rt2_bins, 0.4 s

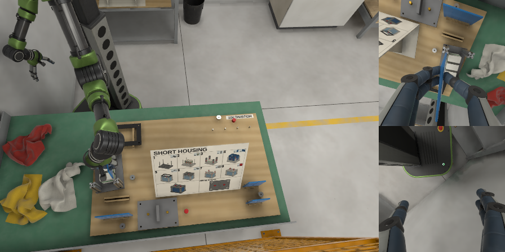R 128 -221 789, 0 0 -100, 100 0 0, 126, tips 0 -75 146, 12 74 147, -12 74 147. L 449 606 1125, -5 3 -100, 73 -69 -6, 0, tips 0 9 144, 12 -8 146, -12 -8 147. Base. Camera 538 953 2075, -39 -15 -91, -49 87 7

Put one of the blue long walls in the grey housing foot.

0 128 128 128 128 128 128 0 128 128 128 128 128 128 128 128 128 125 126 115 127 129 121 255 128 128 128 128 128 128 128 128 128 128 128 128
